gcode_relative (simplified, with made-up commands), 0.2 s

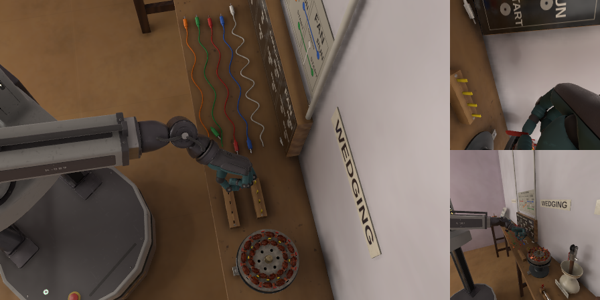R 520 391 156, 58 -42 -70, 63 78 5, 0, tips 17 40 103, 20 54 102, 7 33 77, -8 29 70, -17 31 61. Base. Camera 694 116 1342, -22 27 -94, 77 64 0

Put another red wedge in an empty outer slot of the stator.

G91 G1 X37.9 Y-19.9 Z15.5 A0.1 B0.0 C4.1 S0.3
